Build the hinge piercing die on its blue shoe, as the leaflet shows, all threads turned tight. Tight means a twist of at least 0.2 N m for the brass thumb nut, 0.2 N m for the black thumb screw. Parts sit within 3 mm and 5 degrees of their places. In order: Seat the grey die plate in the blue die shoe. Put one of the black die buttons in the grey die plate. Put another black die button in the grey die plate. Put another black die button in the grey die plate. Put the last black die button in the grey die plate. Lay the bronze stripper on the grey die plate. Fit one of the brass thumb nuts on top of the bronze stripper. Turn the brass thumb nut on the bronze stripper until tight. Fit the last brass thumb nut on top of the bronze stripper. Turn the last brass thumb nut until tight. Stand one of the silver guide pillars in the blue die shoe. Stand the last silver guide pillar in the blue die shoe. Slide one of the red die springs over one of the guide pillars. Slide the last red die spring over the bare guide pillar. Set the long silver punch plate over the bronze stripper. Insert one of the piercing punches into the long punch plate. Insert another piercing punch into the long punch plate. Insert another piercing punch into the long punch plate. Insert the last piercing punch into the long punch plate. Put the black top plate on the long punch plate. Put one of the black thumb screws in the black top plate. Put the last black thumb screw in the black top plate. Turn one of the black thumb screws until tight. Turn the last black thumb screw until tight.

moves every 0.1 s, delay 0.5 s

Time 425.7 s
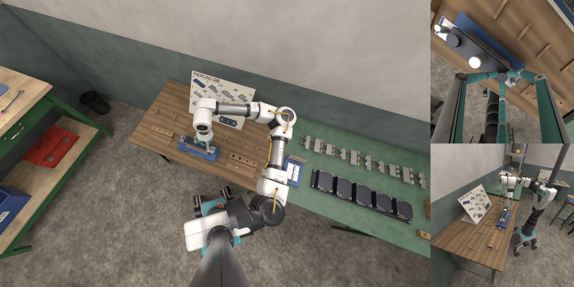C568 R482699332499600500586500449021t500483699i515509699m485509699e570636336

R499499499500563500500t500508498i489494496m511492496
R499499499500544500500t500503499i496498499m503497499
R499498499500521500500t500499500i500501500m499500500
Rt500499500i500501500m498500500
Rt500498500i501501500m498501500
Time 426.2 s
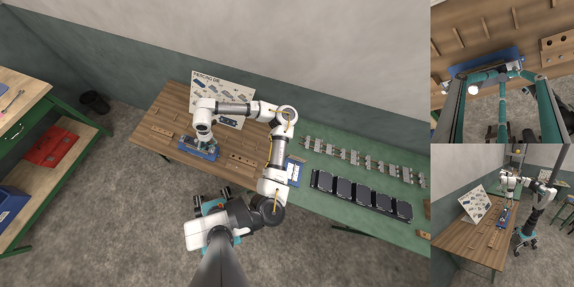C568 R482699332500600500516500401021t500483699i515509699m486509699e570633336

Rt500498500m498501500
hold
hold
hold
R500500499500479500500
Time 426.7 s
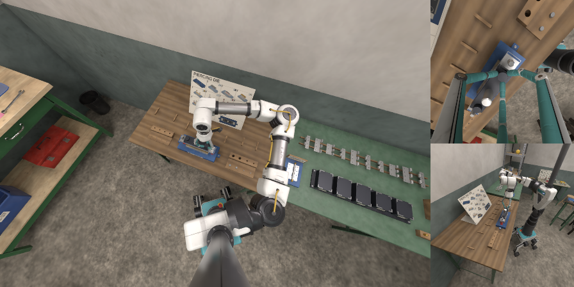C568 R482699332500600500470500405027t500480699i518510700m483510699e570632336

R500500499500457500500
R500499499500441500500e501507501
R499499499501435500500
R499498499501434500500t500499500i501501500m499500500
R499498498501434500500
R499499498500434500500e502505500
R499499498500434500500t500499500i501500500m499500500
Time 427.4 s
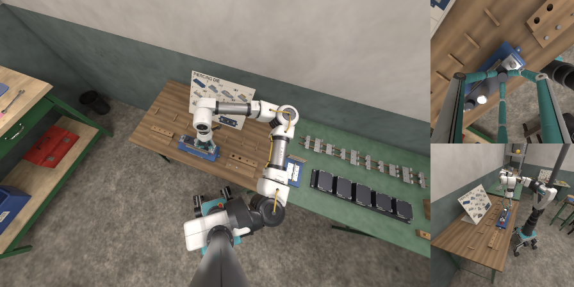C568 R482699332500600499507499400028t500480699i518510700m483511699e570634336

R499499499500433500500
R499499499500433500500
R499500499500433500500
R499499499500434500500
R500499499500434500500
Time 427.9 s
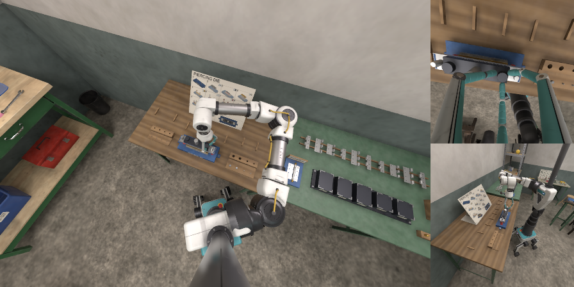C568 R482699332500600500590500456031t500478699i519511700m481511699e570636336

R500499499500434500500e503504500
R499499499500433500500
R499499498500433500500
R499499498500433500500
R499499498500434500500
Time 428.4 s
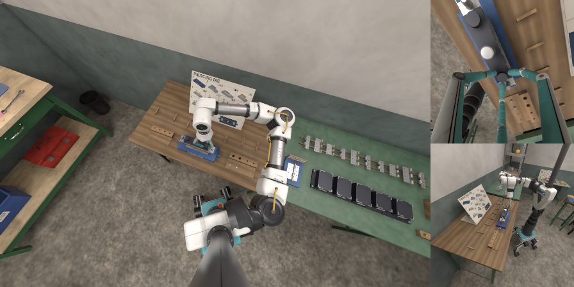C568 R482699332500600500587500549031t500478699i519511700m481511699e569639337

R499499499500434500500
R499498499500434501500
R499499499500434500500e503504500
R500499499500434500500
R500499499500433500500
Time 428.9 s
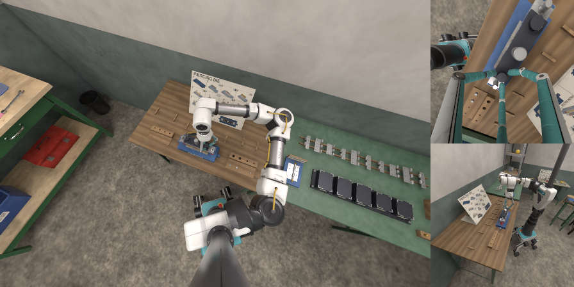C568 R482699332500600500519500598031t500478699i519511700m481511699e569641337

R499499499500437500500
R499499499500455500500
R499499499500475500500
R499499498
Rt500502500i497499500m502499500
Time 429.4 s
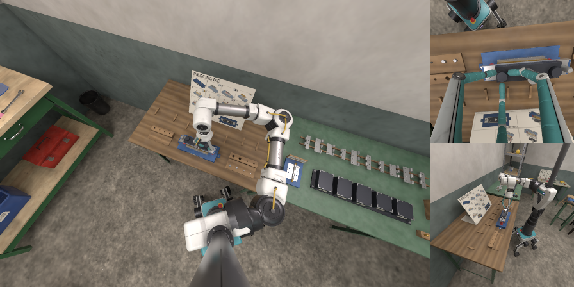C568 R482699331500600500424500565031t500478699i519511700m481511699e569643337

Rt500504500i495497500m504498500
Rm504498500
Rt500504500i495497500m504498500
Rt500499500i500500499m504498500
Rt500503499i495497498m504498498
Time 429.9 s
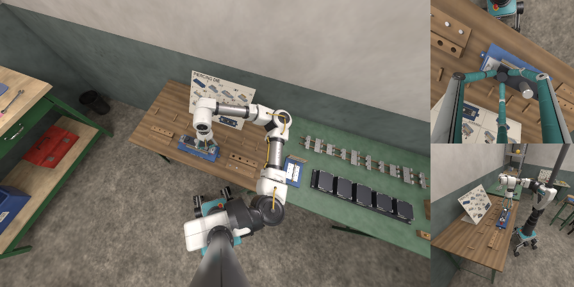C568 R482699331500600500408500539030t500478699i519511700m481511699e569644337

Rt500507498i489493496m510494496
Rt500509498i488493496m510494496
R499499499501504500500
R499499499501522500500
R499499499500542500500e503497499
R499499499500558500500i488494496
R499499499500565500500
R499499499500567500500
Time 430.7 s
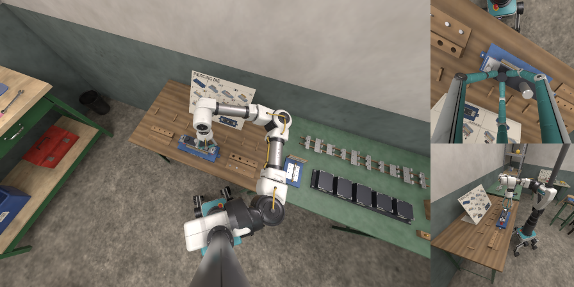C568 R482699331500600499408500539022t500482699i515508699m485508699e569644337

R499499499500567500500e504494498
R499499499500567500500
R499499498500567500500
R499499498500567500500
R499499499500567500500
